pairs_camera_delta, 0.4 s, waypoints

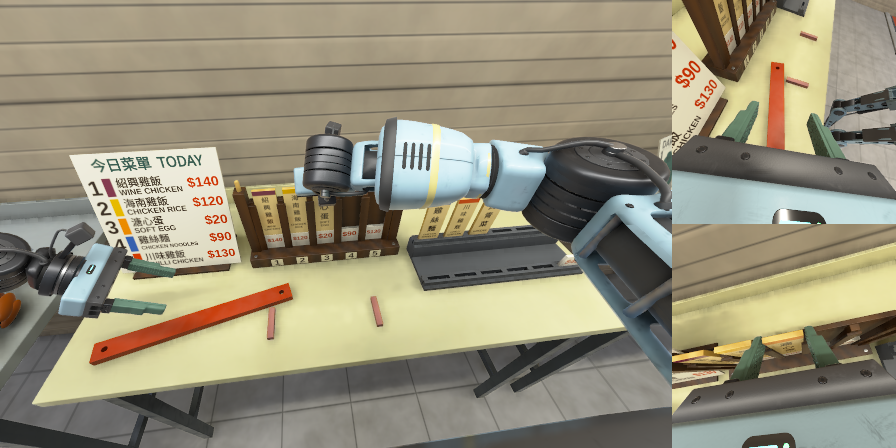R -28 -76 577, -8 4 100, 99 -8 8, 57. L -325 123 481, 77 32 55, 22 68 -70, 69. Base. Head -7 44. Camera 1363, 0 -72 -70

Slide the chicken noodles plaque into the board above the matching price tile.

R: position x=+30 y=+6 z=-50 rotation rx=+0.2 ry=+0.2 rz=-0.1 | L: position x=+0 y=+1 z=-1 rotation rx=+0.3 ry=-0.1 rz=-0.7 | base forward=+0 left=+0 turn_left=+0.0
